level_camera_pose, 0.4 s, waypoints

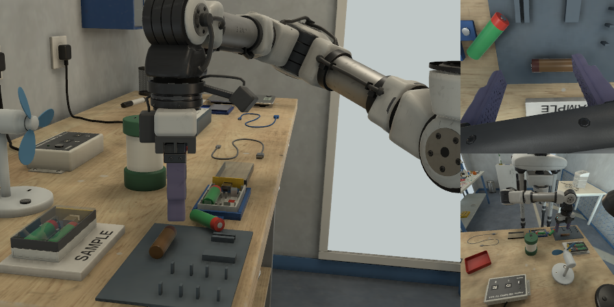R -61 231 643, 1 100 -3, 7 -3 -100, 74. Camera 291, 1 25 97, 100 -3 0
R485558411501600497507497400074

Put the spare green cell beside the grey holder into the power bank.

R492556424505600492555490417074
